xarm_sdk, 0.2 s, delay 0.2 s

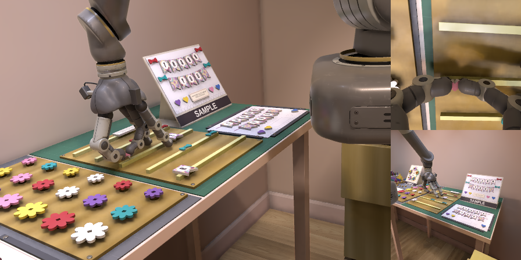R 555 -47 18, 0 -2 -100, -34 -94 2, 8, tips 0 -18 157, 30 100 174, 0 13 160, -30 106 172. Camera 151 700 321, 29 -91 -30, -96 -28 -9
arm.set_servo_cartesian([554.6, -47.2, 18.2, 178.8, -0.3, -19.8])
arm.set_gripper_position(42)
arm.move_thumb(0.0, -17.5, 157.3)
arm.move_index(30.3, 99.5, 173.9)
arm.move_middle(0.0, 13.4, 159.8)
arm.move_ring(-30.3, 105.8, 171.7)

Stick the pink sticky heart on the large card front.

arm.set_servo_cartesian([546.1, -57.4, 42.3, 178.8, -0.3, -19.8])
arm.set_gripper_position(38)
arm.move_thumb(0.0, -17.9, 156.8)
arm.move_index(30.3, 113.0, 165.6)
arm.move_middle(0.0, 12.8, 160.0)
arm.move_ring(-30.3, 117.9, 162.9)
